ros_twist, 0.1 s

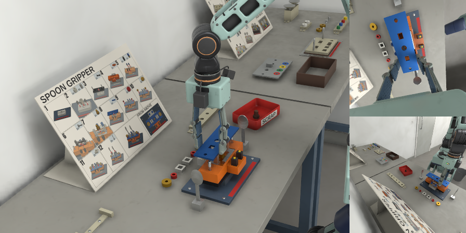R 438 100 131, 1 0 -100, -98 18 -1, 55. Base. Camera 122 1139 814, 32 -82 -48, -94 -32 -8

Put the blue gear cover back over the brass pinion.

twist: {linear: {x: -0.014, y: -0.005, z: -0.010}, angular: {x: 0.00, y: 0.00, z: 0.00}}
gripper: {position: 0.046}
cmd_vel: {linear: {x: 0.000, y: 0.000}, angular: {z: 0.00}}
